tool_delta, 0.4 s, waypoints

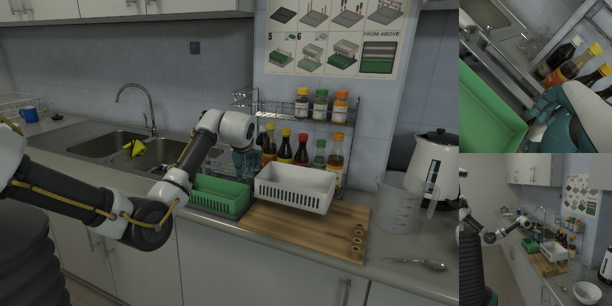R 34 400 803, 2 100 8, 26 -9 96, 32, tips 15 23 124, 21 70 125, 4 70 125, -13 71 121, -28 73 109. Base. Camera 1376, 0 38 92, 100 1 0

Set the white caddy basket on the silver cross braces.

R355495491509499504501t500500499i500500500m500500500r500500501l500500500 B500500500
